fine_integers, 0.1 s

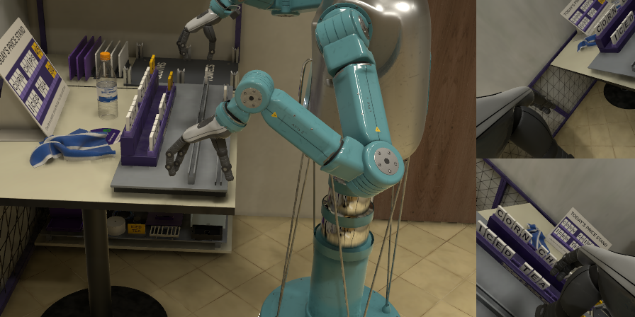R 487 -150 1016, 0 0 -100, 98 20 0, 53, tips 15 13 125, 23 81 126, 6 81 125. L 304 464 974, 0 0 -100, -100 0 0, 96, tips 15 12 123, 21 -106 124, 4 -106 125. Base. Camera 1 1589 1599, 18 -87 -45, -97 -22 4
48721,-14966,101617,19826,24365,-32,5288,1533,1283,12458,2345,8055,12564,644,8088,12515,30428,46440,97392,22216,-22213,0,9600,1515,1193,12311,2122,-10562,12426,406,-10615,12531,0,0,0

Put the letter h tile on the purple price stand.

done
